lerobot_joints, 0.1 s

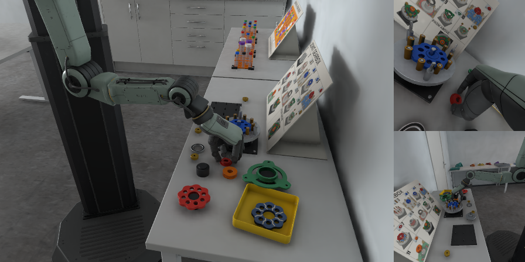R joints -54 2 96 7 -61 -11, 348 436 19, 0 0 -100, 44 90 0, 17, tips 20 32 148, 20 83 150, 8 53 90, -13 48 80. Torso joints 730. Base. Camera 1046 167 603, -81 20 -54, 25 97 -2
{"j1.pos": -53.9, "j2.pos": 1.6, "j3.pos": 96.2, "j4.pos": 6.9, "j5.pos": -61.4, "j6.pos": -11.3, "grip.pos": 15, "thumb_x.pos": 19.6, "thumb_y.pos": 31.6, "thumb_z.pos": 148.4, "index_x.pos": 20.2, "index_y.pos": 82.9, "index_z.pos": 149.7, "middle_x.pos": 7.7, "middle_y.pos": 52.6, "middle_z.pos": 89.6, "ring_x.pos": -13.5, "ring_y.pos": 48.2, "ring_z.pos": 79.7, "t1.pos": 730.0, "forward.pos": 0.0, "left.pos": 0.0, "turn_left.pos": 0.0}

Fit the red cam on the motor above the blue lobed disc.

{"j1.pos": -53.9, "j2.pos": 1.7, "j3.pos": 96.0, "j4.pos": 6.8, "j5.pos": -61.4, "j6.pos": -11.3, "grip.pos": 12, "thumb_x.pos": 19.6, "thumb_y.pos": 33.7, "thumb_z.pos": 148.4, "index_x.pos": 20.2, "index_y.pos": 79.9, "index_z.pos": 149.7, "middle_x.pos": 7.3, "middle_y.pos": 52.8, "middle_z.pos": 89.2, "ring_x.pos": -13.5, "ring_y.pos": 48.2, "ring_z.pos": 80.5, "t1.pos": 730.0, "forward.pos": -0.1, "left.pos": 0.0, "turn_left.pos": 0.0}
